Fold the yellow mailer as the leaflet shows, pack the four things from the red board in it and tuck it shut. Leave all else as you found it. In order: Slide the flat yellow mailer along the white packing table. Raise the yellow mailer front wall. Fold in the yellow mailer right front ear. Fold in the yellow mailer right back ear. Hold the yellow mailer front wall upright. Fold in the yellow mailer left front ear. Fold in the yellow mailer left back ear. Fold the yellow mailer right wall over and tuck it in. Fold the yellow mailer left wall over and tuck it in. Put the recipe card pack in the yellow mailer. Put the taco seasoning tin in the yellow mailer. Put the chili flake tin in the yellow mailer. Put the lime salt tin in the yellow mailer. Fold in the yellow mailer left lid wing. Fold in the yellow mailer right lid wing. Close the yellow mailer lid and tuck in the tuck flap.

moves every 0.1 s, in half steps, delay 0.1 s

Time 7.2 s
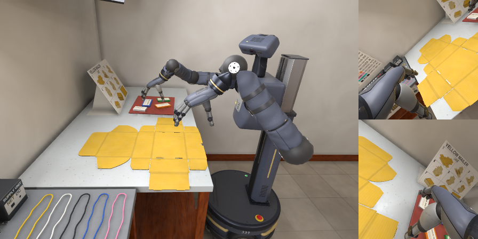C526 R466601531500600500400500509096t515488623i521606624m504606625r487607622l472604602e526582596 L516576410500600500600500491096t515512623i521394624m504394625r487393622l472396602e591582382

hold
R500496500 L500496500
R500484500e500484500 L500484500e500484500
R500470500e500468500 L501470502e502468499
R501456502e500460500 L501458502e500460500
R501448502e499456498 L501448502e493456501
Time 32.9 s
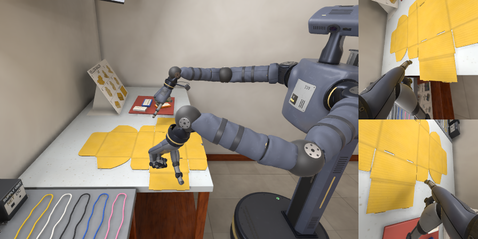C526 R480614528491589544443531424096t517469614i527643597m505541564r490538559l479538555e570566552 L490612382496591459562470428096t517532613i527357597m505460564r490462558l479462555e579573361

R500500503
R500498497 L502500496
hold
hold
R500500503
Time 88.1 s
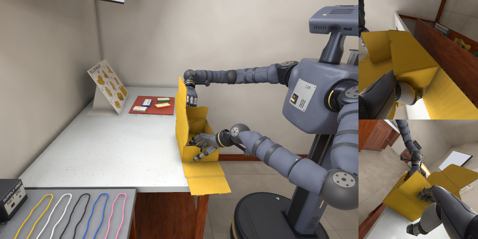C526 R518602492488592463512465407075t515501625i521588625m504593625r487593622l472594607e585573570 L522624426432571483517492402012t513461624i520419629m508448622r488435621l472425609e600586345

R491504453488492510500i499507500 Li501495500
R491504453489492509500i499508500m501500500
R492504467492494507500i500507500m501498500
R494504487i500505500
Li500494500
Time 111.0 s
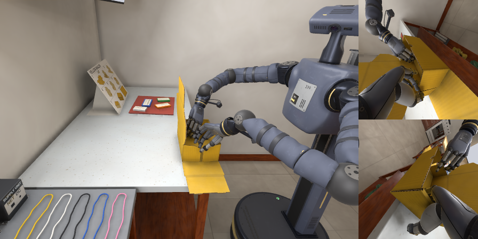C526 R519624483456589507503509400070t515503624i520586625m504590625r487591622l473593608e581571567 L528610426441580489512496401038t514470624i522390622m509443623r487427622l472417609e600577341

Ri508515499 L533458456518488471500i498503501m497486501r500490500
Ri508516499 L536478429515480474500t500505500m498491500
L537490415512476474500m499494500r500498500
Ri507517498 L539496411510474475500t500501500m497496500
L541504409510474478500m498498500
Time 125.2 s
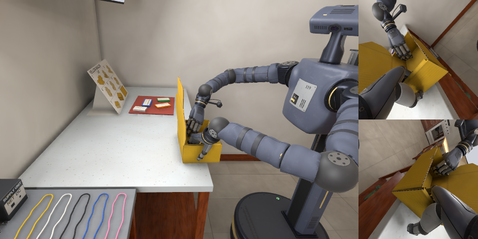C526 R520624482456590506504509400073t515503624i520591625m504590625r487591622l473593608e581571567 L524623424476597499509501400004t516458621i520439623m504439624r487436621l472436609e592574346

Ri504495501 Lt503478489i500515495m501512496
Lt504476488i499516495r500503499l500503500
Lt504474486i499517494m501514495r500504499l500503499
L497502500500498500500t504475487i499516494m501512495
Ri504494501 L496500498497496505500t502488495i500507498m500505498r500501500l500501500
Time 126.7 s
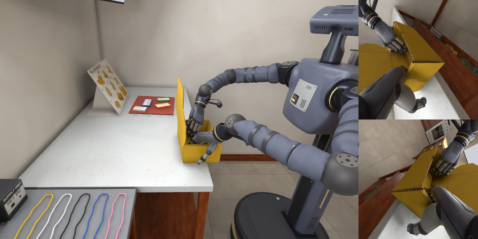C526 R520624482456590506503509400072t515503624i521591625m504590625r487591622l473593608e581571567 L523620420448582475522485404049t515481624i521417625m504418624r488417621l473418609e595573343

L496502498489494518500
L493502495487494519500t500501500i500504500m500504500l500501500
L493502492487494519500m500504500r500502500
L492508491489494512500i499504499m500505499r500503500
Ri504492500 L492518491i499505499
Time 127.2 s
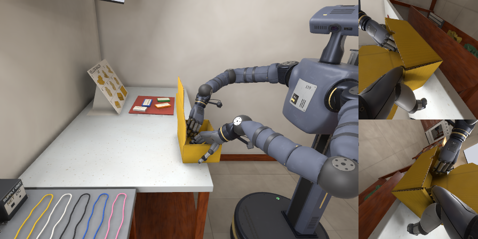C526 R519624482456590506503509400073t515503624i521592625m504590625r487591622l473593608e581571567 L523620420436568464530479407048t515483624i521420625m504420626r487420622l473420609e595576344

L492524488498498501500i499506500m500506499
L493528485r501503499
L494532481i500505500m501505499
Ri504490501 L494538478m501505500
Ri504489502 L495544476i501505500
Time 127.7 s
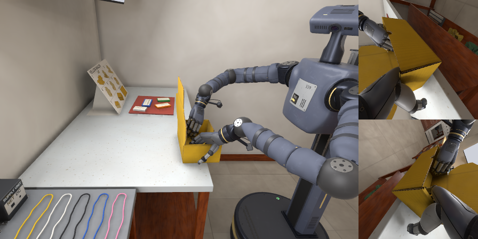C526 R519624482456590507503509400074t515503624i521593624m504590625r487591622l473593608e581571567 L523621420435567464531480407046t515483624i520422625m504422625r488423621l473420609e596578344

Ri504488502 L493550474
L494554471r500501500
Ri504487501 L494558468
Ri504486501 L492560467m500504499e518512490
Ri504485501 Lr500500501
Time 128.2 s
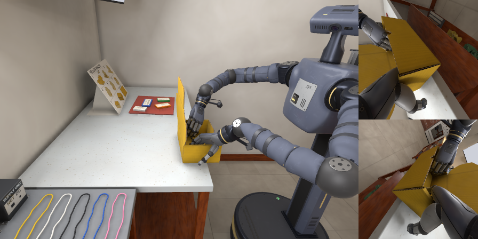C526 R520624482456589506502508400074t515503624i521594625m504590625r487591622l473593608e581571567 L523623421438570464531480407044t515483624i521424626m504423626r488423621l473420609e595578345

Lr500499501
Ri504484501 Li500503499r500499500
hold
Ri504484501 Lt500501500i500502499m500503499
Ri504483501 Lt500500501i500503500r500502500l500502500
L490546467495504510500t500491499i500506499r500506500l500507500
Ri504482501 L488534468495504507500t501481497i500510499m500505499l500506500
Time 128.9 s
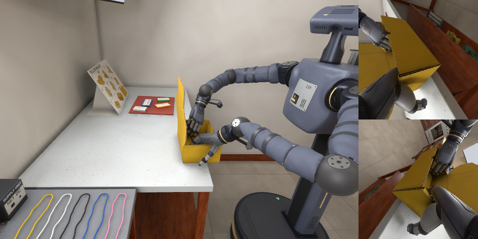C526 R520624482456589506502508400074t515503624i521593625m504590625r487591622l473593608e581571567 L523623421440571463531479407045t515483624i521423625m504423625r488423621l473422609e594577345

L487522469t502477495i500512498m500507499r500503500
R497530508 L485512471498502507500t502484496r500503499
R498514510i503483501 L485502473498502504500t501490497i499515498m501510499l500504500
R501492510 L486490481500502503500i499516497m501511498l500505500
R509460508507498496500 L489486491506504498500i499516497
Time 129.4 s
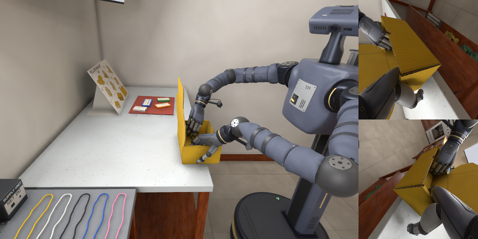C526 R520623483458590509503511401066t515503624i524579626m504590625r487591622l473593608e581570567 L522622418440571464529478407015t517459619i521430625m504429625r488426621l473430609e595575344

R520422501496496495500i500502500 L495488507513510491500t500496499i500512497m500508498r500502500l500504500
R529404509488500492500i500506499 L499492517521514487500t500493498i500506499m500504499l500504500
R533404519484504487500i498511499e522464531 L500496518524516488500t500492498m500504500l500504500
R524426540487512485500i497510499e530466538 L500500516524518488500t500492497i500506499r500502500l500503500
R514454562493524482500e537476540 L499502514525516486500t500493498i500507499m500503500l500503500
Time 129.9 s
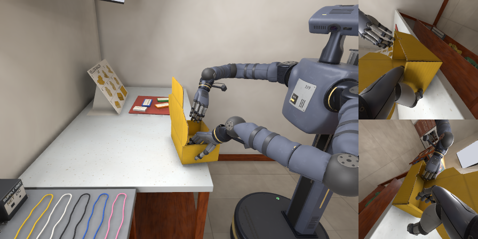C526 R526602486464593501502502400069t515503624i523585626m504590625r487591622l473593608e584563573 L521620422445582483517491402006t517457620i521436624m504437623r488428621l473435609e596572342

R510472576496530480500i499504500e540484537 L498502510518510490500t500492498i500508499m500504500l500503500
R506480580497530479500e539480535 L500500503t500492497m500504499r500502500
R506486580499532480500 Lt500490496i500508498m500506499l500503500
R504486578499532480500 Lt500489496i500509498
R504486575498532483500 L506498500500506500500r500501500l500501500
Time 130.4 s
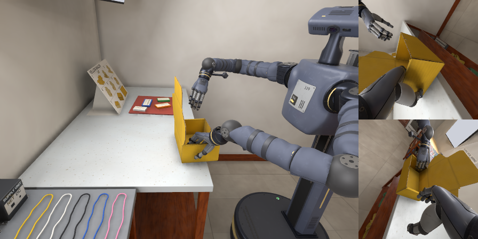C526 R529595509485599505471500404072t515503624i521591626m504590625r487591622l473593608e598557585 L521621424449586495510500401005t517458621i521438625m504438625r488431621l473439609e596572341

R504490575500534484500 L515500503500516500500m500506498r500501500
R506490574500536487500 L520502504500522500500t500488495i499510497
R505492570499536490500 L521502503500522500500m500507498r500501500l500501500
R504496568501536492500 L514502501502514499500t499488495i499511496m500506498r500501500
R502498567500536494500 L506500500502506499500e502492499
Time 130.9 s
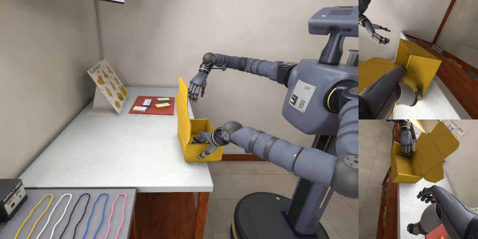C526 R531593527498600506444504417072t515503624i521591626m504590625r487591622l473593608e607555590 L526621425448586503494500400004t517457621i521437626m504439625r488433621l473440609e598571340

R502498564499536496500
R504498563499536496500
R505498564502536496500
R505498564502536496500
R504498563499536496500
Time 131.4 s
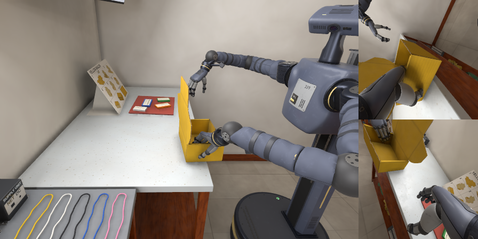C526 R532592545504600506419507442072t515503624i521591626m504590625r487591622l473593608e617553594 L526621425449586504493501400004t517457621i521437626m504439625r488433621l473440609e598570340

R504500563499536496500
R504500563500536494500
R502498564502536496500
R502498564500536497500 Lt498488495i500511497m501507497r500501500l500501500
R505498564499538496500
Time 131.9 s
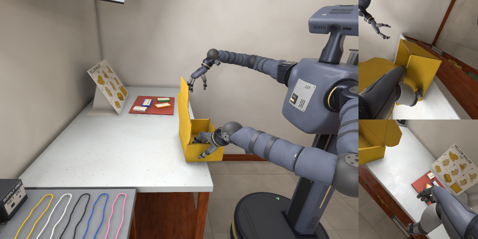C526 R533591563510599503404510473072t515503624i521591626m504590625r487591622l473593608e625552596 L526621425449586504493501400004t517457621i521437626m504439625r488433621l473440609e598570340

R505498564500538494500
R504498563502536496500
R504498563500536497500
R505498564499536496500
R505498564500536494500
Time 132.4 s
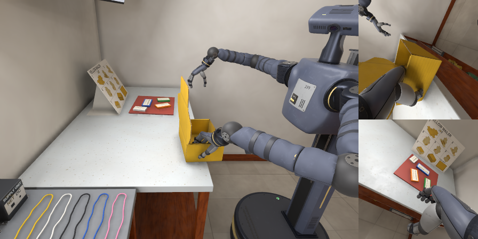C526 R535591581514599497401514509072t515503624i521591626m504590625r487591622l473593608e629551597 L526621425449586504493501400004t517457621i521438626m505440625r488434621l473441609e598570340

R504498563502536496500
R504498563500536497500
R504498563499536496500
R504498544500526497500
R502500517502510499500
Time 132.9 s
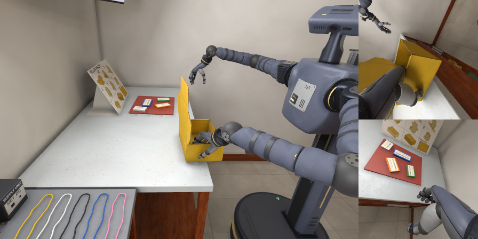C526 R536590598516598491411519541072t515503624i521591626m504590625r487591622l473593608e630551597 L526621425449586504493501400004t517457621i521438626m505440625r488434621l473441609e598571340

hold
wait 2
Lt497488495m500508496r500501500l500501500
R501498502 L502498499
R503498500 L504498499
R503498500
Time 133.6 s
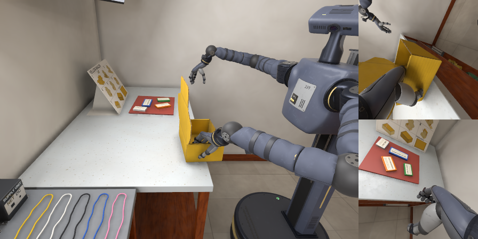C526 R536590599517598492412519543072t515503624i521591626m504590625r487591622l473593608e629551597 L526621425449586504493501400003t517457621i521438626m504440625r488435621l473442609e598570340

hold
hold
hold
B507500500
B519500500
B533500501
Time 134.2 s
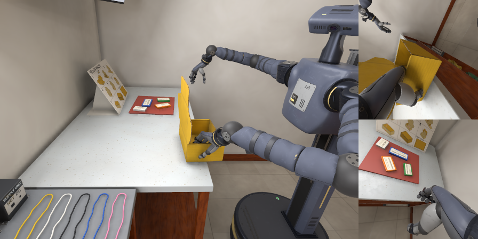C526 R536590599516598492412518543072t515503624i521591626m504590625r487591622l473593608e629551597 L526620425449586504493501400003t517458621i521438626m504440625r488435621l473442609e597570340

L492506499499500498500i500509497r500501500 B545500502
B554500501
B558500501
B558500501
B554500501
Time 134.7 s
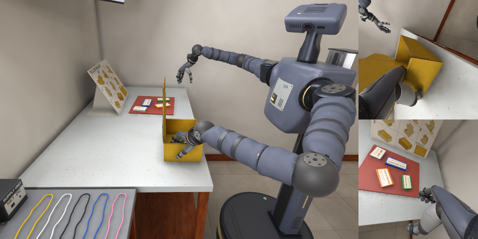C526 R510590598517598492412519543072t515503624i521591626m504590625r487591622l473593608e604551597 L500621424449586504493500400004t516458622i522439626m504440625r488436621l473441609e572570339

B547500501
B536500500
B523500500
hold
hold
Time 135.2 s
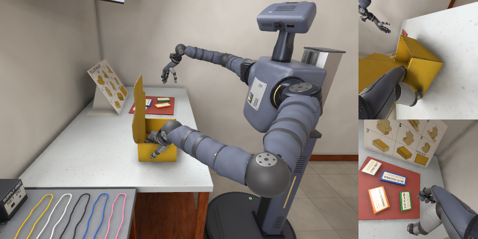C526 R486591597517598492412519543072t515503624i521591626m504590625r487591622l473593608e580551596 L476621423449586504493500400004t516458622i522439626m504440625r488436621l473441609e549570338

hold
hold
hold
hold
hold
